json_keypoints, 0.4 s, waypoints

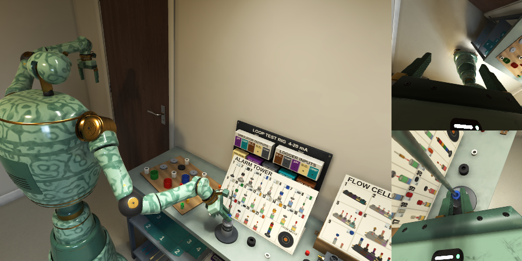R 209 -763 113, 18 -64 -74, -96 -28 0, 17. L 518 286 507, 0 0 -100, 0 -100 0, 110. Base. Camera -561 -900 943, 82 34 -46, 40 -91 4
{"right": {"points": [186.7, -685.6, 202.2, 226.5, -757.8, 113.1, 191.3, -767.9, 113.1]}, "left": {"points": [517.8, 286.2, 626.9, 518.3, 221.4, 506.8, 518.1, 351.4, 507.0]}, "base": [0.0, 0.0, 0.000]}

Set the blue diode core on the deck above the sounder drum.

{"right": {"points": [186.1, -685.3, 198.8, 223.7, -757.8, 109.3, 192.1, -766.9, 109.5]}, "left": {"points": [517.6, 286.3, 627.0, 518.0, 221.5, 506.9, 517.9, 351.5, 507.1]}, "base": [0.0, 0.1, 0.000]}
